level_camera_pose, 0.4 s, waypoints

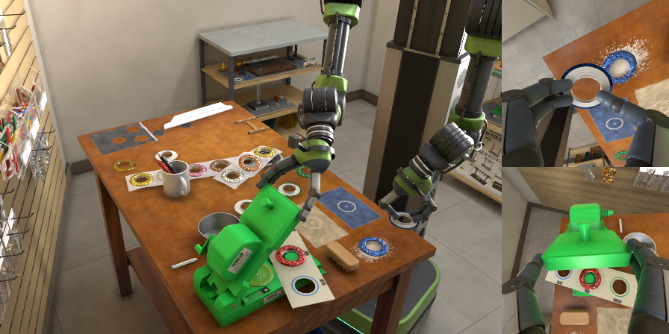R 77 600 833, -56 73 -39, -57 0 82, 122, tips 0 -70 145, 12 68 147, -12 70 146. L 404 748 952, 1 100 0, -100 1 -3, 31, tips 0 24 129, 12 -24 131, -12 -23 131. Base. Camera 827, 1 53 85, 100 -1 0
R519650458444573461443500582122t500500500i500500500m500500500 L601687488501600500400501497031t500500500i500500500m500500500 B500500500

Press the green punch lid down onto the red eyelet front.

R531673467443572460443501582107t500509502i500495502m500494502 L601687488501600500400501497016t500496498i500504499m500503499
